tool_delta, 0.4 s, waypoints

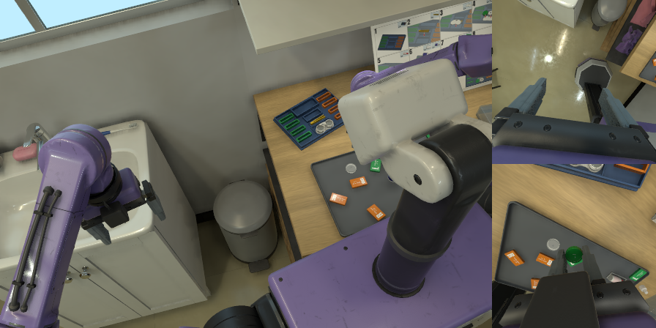R 197 946 703, 1 100 0, 58 -1 81, 30. L -295 623 321, 0 100 0, 92 0 40, 94. Base. Camera 1827, -12 82 56, 99 14 0

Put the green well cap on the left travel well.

R606501501500501399498 L500500500 B500500500
